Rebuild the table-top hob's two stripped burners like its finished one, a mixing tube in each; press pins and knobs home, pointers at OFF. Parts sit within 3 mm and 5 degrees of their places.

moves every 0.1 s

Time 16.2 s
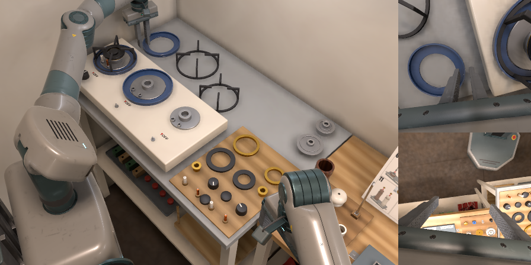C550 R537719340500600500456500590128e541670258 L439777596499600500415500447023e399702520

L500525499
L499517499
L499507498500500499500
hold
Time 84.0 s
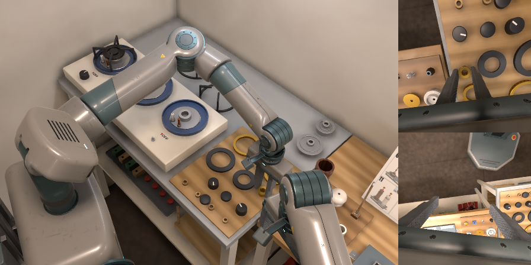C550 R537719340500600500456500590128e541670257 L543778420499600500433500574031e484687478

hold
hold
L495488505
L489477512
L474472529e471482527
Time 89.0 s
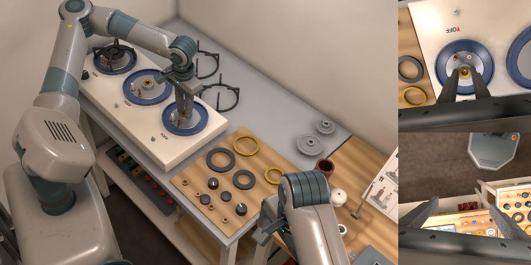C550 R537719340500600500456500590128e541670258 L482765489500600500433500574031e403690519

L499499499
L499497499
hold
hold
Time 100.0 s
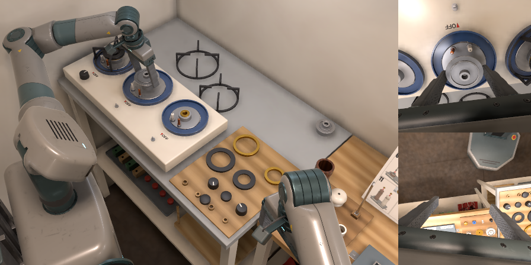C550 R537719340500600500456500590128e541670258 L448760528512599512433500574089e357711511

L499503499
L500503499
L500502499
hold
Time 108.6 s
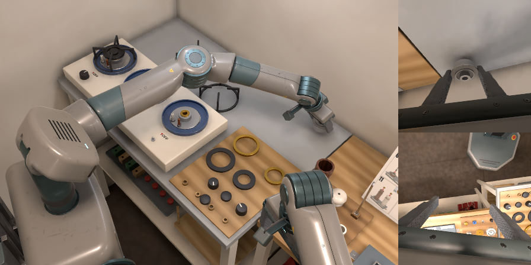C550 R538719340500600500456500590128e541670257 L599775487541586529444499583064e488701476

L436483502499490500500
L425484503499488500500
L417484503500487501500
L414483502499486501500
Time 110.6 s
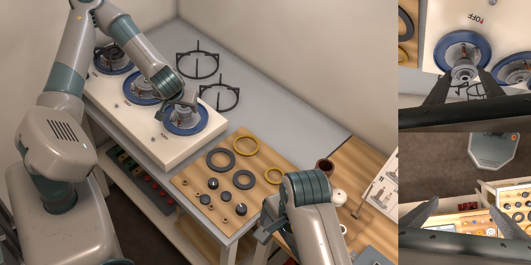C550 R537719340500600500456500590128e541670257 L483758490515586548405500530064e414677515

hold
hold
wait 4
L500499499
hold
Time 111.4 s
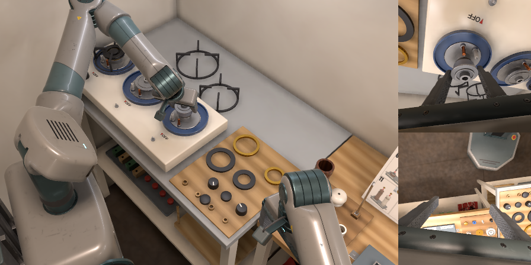C550 R537719340500600500456500590128e541670257 L483758490515586548405500530064e413677515

hold
hold
L499502499
L499504499
L498506499
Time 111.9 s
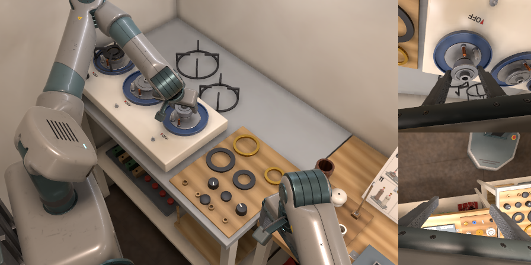C550 R537719340500600500456500590128e541670257 L483759490515586548405500530064e414678515

L499505499
L499504499
L499503499
L499503499
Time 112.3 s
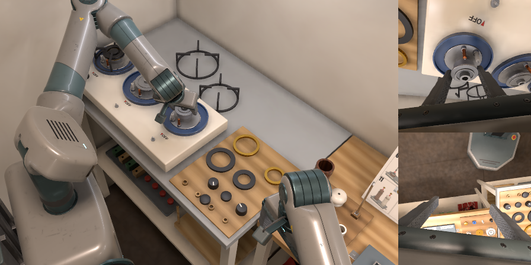C550 R537719340500600500456500590128e541670257 L483760490515586548405500530064e415679515

L499502499
L499501499
hold
hold
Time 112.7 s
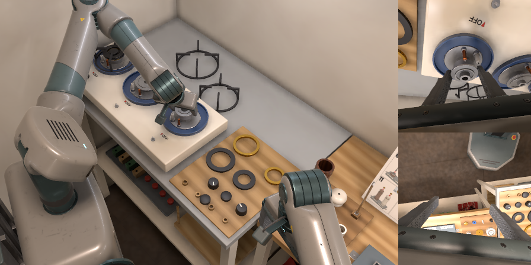C550 R537719340500600500456500590128e541670257 L483761490515586548405500530064e415679515

L499504499
L499508499
L499512499
L499511499
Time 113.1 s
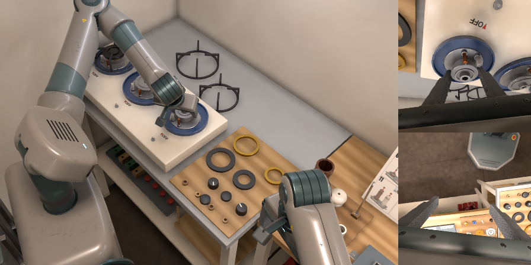C550 R537719340500600500456500590128e541670257 L483764490515586548405500530064e416680516

L499508499
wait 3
L499501499499500500512
hold
hold
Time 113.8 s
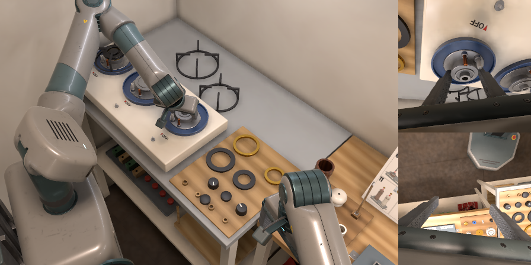C550 R537719340500600500456500590128e541670257 L483765490515586548405500530064e416681516

hold
hold
hold
hold
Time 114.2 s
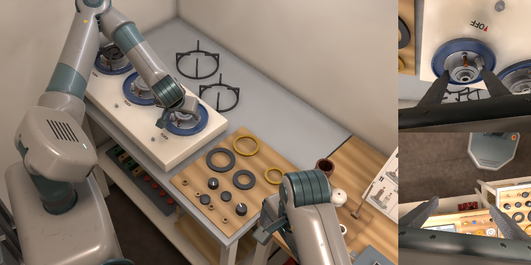C550 R537719340500600500456500590128e541670257 L483766490515587547405500530076e416682516

hold
L499486500
L500472499
L502453494500501500500e494474493
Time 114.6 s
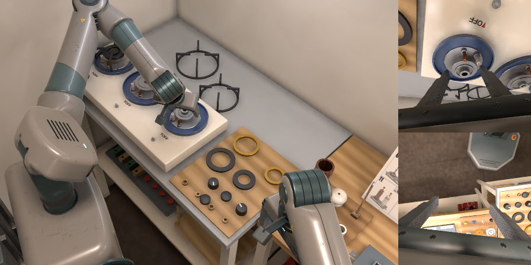C550 R537719340500600500456500590128e541670257 L483761490515587547405500530076e415680516

L506446485499502501500e500466489
L515462465495507504500e521468486
L525489445490512507500e543477483
L531512431487515509500e560487481
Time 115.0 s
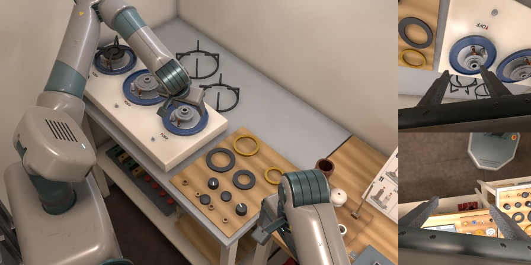C550 R537719340500600500456500590128e541670257 L489750477515591540408498539076e420670511

L534523426486515509472e567496480
L533526424486515508500e569503477
L532527424486515508500e568509476
L531528424486516508500e566514474
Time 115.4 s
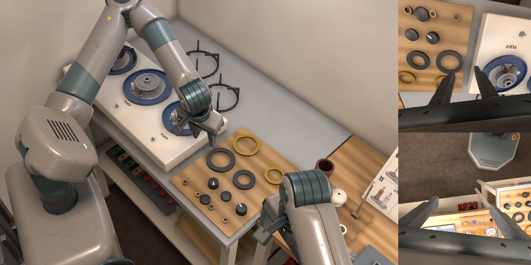C550 R537719340500600500456500590128e541670258 L500759452510597523417496555048e443669504

L532528424486516508500e564519472
L531527426486515508500e561523470
L530525429486514507500e556526469
L525521441488512506500
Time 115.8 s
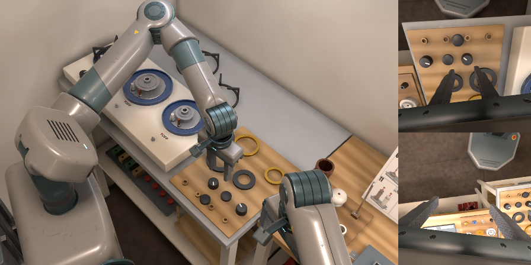C550 R537719340500600500456500590128e541670257 L511768427503600506428497569048e464675493

L518516455491509504500
L510510473494506502500
hold
L500501497
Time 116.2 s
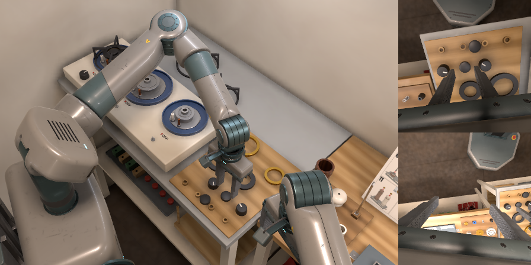C550 R537719340500600500456500590128e541670257 L515771418500600500433500574048e473680488

hold
hold
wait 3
L498500501
hold
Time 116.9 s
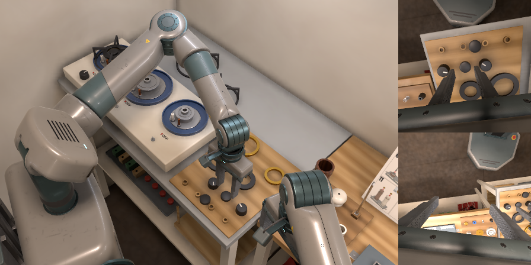C550 R537719340500600500456500590128e541670257 L515771418500600500433500574048e473680488

hold
hold
L498510501
L498522501
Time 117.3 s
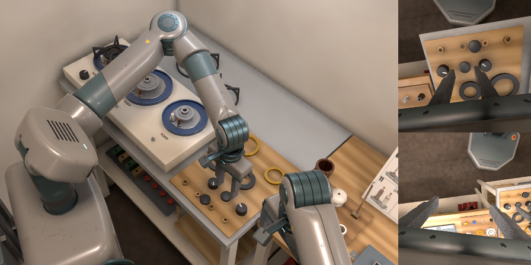C550 R537719340500600500456500590128e541670257 L515773418500600500433500574048e473681488

L498530501
L499529500e507517499
L499519500
hold
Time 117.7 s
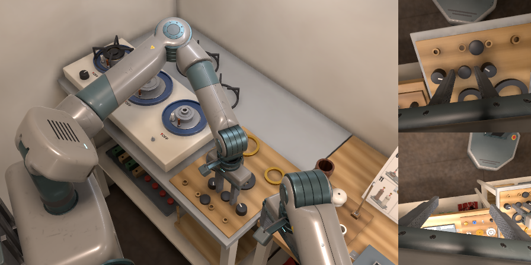C550 R537719340500600500456500590128e541670257 L515782418500600500433500574048e475686488

hold
hold
hold
L499499501500500500460
L499499501500500500460
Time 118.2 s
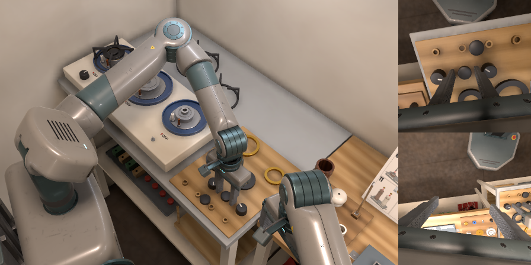C550 R537719340500600500456500590128e541670257 L515782418500600500433500574036e475687488

L499499500500500500464
hold
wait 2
L499486501
L498470502
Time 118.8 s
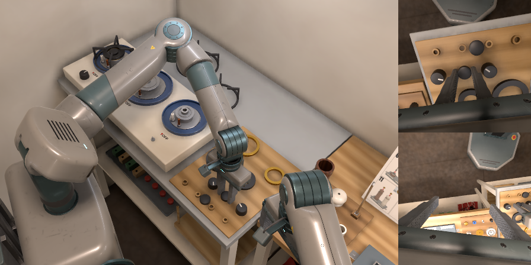C550 R537719340500600500456500590128e541670257 L515781418500600500433500574033e475686488

L495450507
L489441515
L478449533e459473524
L468465551e444484536
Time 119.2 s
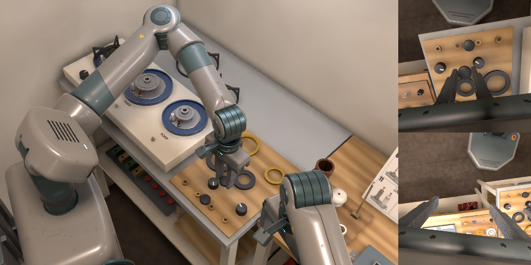C550 R537719340500600500456500590128e541670257 L512764423500600500433500574033e467677492

L460481564e433496543
L457488569e427504543
L456490569
L456490568
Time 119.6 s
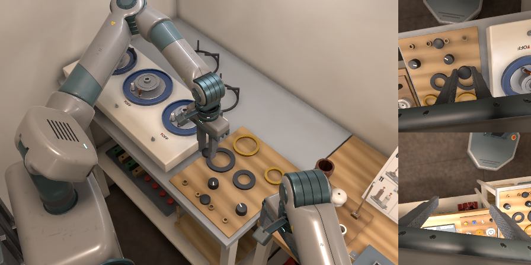C550 R537719340500600500456500590128e541670257 L498758445500600499433501574033e441676507

L456491568
L456491569e421518523
L456491569e422519517
L457491569e425521512
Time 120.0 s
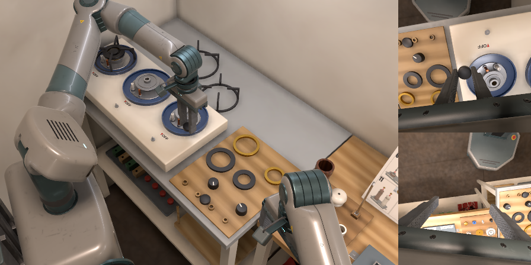C550 R537719340500600500456500590128e541670257 L484755469501600499433501574033e413683517

L457491569e429524507
L457491569e433526503
L456491569e438526499
L457490570e444525496
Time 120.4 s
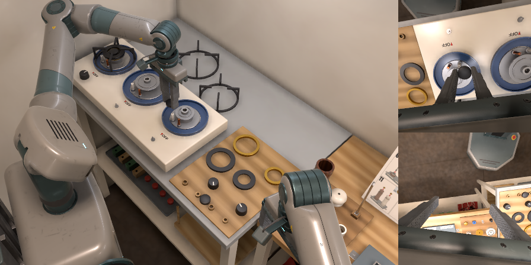C550 R537719340500600500456500590128e541670257 L469752492501600499433501574033e388692519

L457490570e451524494
L457491569e458522493
L459496565
L463504559
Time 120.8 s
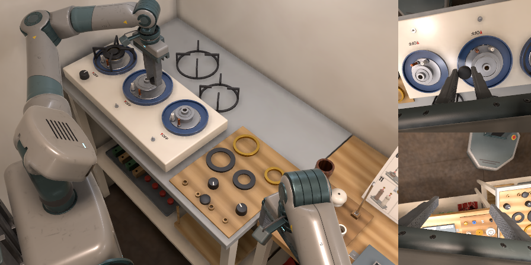C550 R537719340500600500456500590128e541670257 L455750516501600499433502574033e371700516

L473515542
L484522525
L493519511
hold
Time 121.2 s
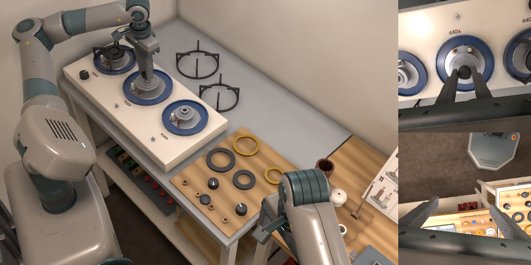C550 R537719341500600500456500590128e541670257 L448756527500600499433500574033e365705515

hold
hold
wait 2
L500498498
L501498497
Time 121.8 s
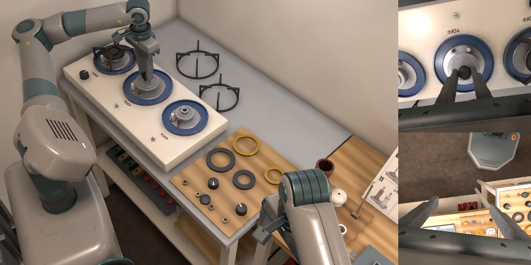C550 R537719340500600500456500590128e541670258 L448757528500600500433500574033e365705514

hold
hold
hold
hold
L499502499
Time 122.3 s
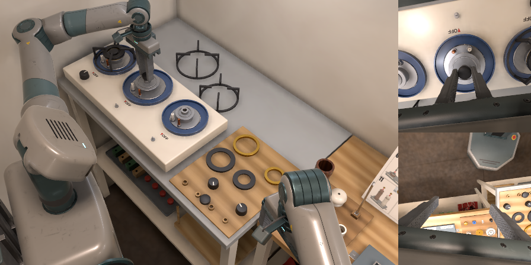C550 R537719340500600500456500590128e541670258 L448757527500600500433500574033e365705515

L499505498
L499507498
L500506499
L500506499
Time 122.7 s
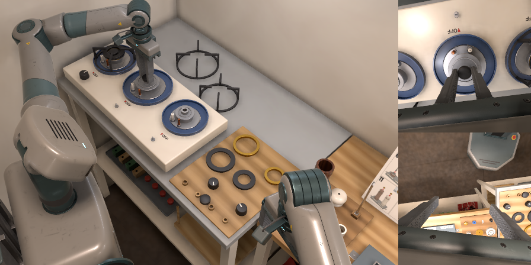C550 R537719340500600500456500590128e541670258 L448760527500600500433500574033e365705514

L500505499
L499503499
L499501499
hold
hold
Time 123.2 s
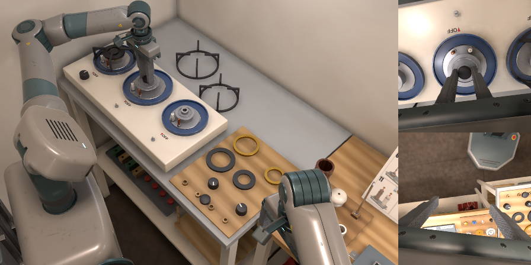C550 R537719340500600500456500590128e541670257 L448761527500600500433500574033e365706514

L499500499500500500512
hold
hold
hold
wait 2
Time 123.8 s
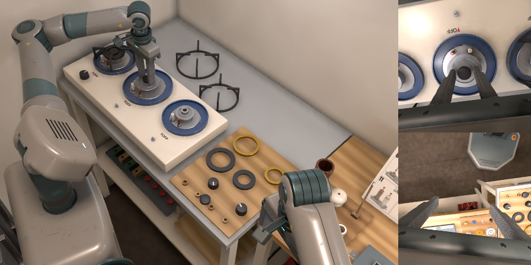C550 R537719340500600500456500590128e541670258 L448761527500600500433500574045e365706514

L500486499
L501473496
L507464483500504500500
L514465466500509500500
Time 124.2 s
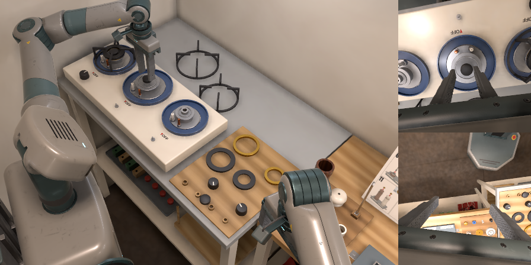C550 R537719341500600500456500590128e541670258 L449753525500600500435500576045e366704515

L523478447500515500500
L529493433500519500503e530480507
L533504425500522500500e538475507
L534508423500522500500
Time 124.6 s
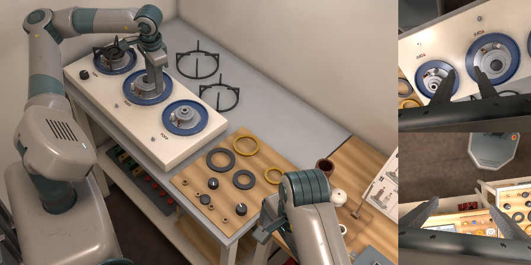C550 R537719340500600500456500590128e541670258 L459750503500600501453499588048e375698517

L534509422499522500500
L534510422499522500500
L534510421499523500500e569471501
L534510421499523500500e575471497
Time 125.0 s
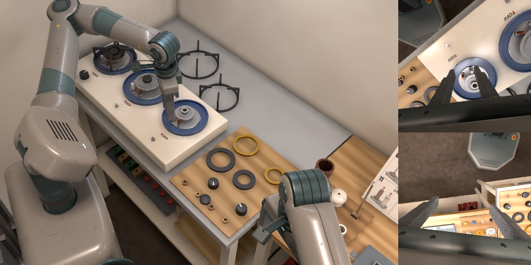C550 R537719340500600500456500590128e541670258 L471754476499600501478499598048e395689519

L534509421499522500500e581473492
L534509421498522499500e586477484
L534510421498522499500e589480478
L534510421498523499500e590483471
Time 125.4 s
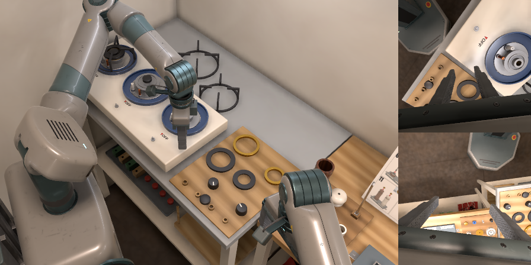C550 R537719340500600500456500590128e541670258 L483757450499600501504499600048e424679514

L534510422499523500500e592488464
L534510423499523500500e589493458
L533515426499522499500e583500455
L529520434498520499500e572507455
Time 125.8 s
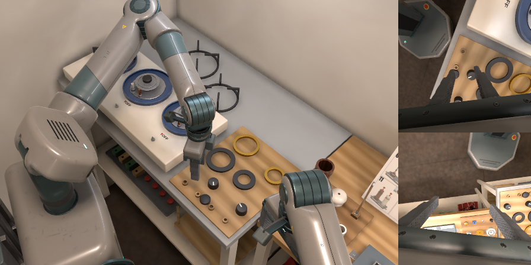C550 R537719340500600500456500590128e541670258 L494762424499600501531499595048e455675500

L520527453499513499500
L511530473499507499500
L505523489
hold
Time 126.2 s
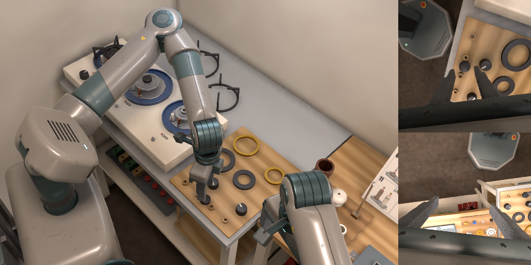C550 R537719340500600500456500590128e541670257 L499770415500600501539499592048e470680491

L500503499
hold
hold
hold
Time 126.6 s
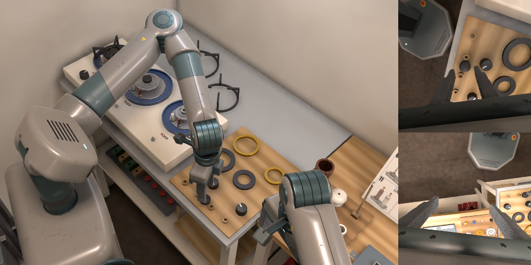C550 R537719340500600500456500590128e541670257 L499771415500600500539500592048e470681491

hold
L499500502
hold
hold
hold
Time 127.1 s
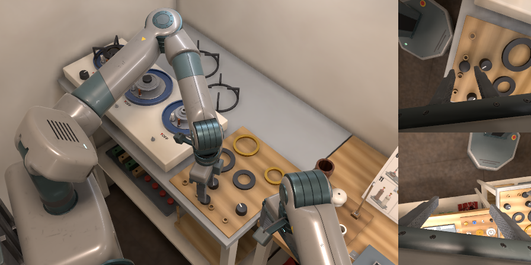C550 R537719340500600500456500590128e541670257 L499771415500600500539500592048e470681491

L498511500
L498523501
L498531501
L498529501e506520501
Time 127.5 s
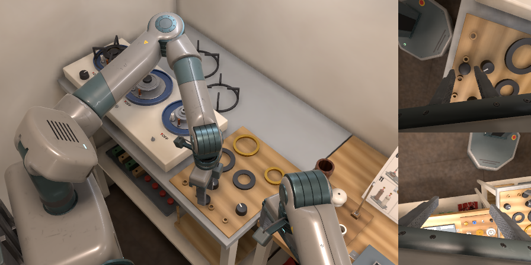C550 R537719340500600500456500590128e541670257 L499777415500600500539500592048e471686491

L498519500e504511500
L498509500
hold
L499500500
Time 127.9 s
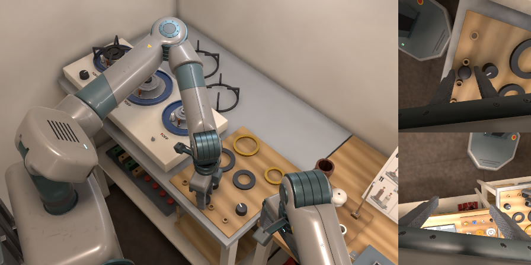C550 R537719340500600500456500590128e541670257 L498782415500600500539500592048e472688491

hold
L499499500500500500460
L499499500500500500460
L499499500500500500460
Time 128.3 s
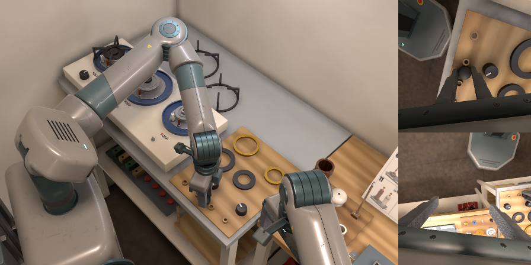C550 R537719340500600500456500590128e541670257 L499782415500600500539500592033e472688491

L499499500500500500490
L499499500500500500490
L499499500500500500490
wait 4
L499486500
L498473503500499500500
